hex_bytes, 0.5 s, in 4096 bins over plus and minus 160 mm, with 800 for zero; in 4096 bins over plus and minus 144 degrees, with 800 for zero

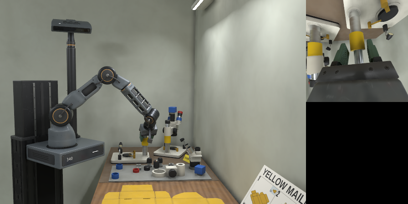R -41 365 1660, -19 79 58, -95 1 -32, 50. Base. Camera 1306, 0 9 100, 100 -1 0

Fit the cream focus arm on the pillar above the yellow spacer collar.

90C8103C17C78527A6782800800800
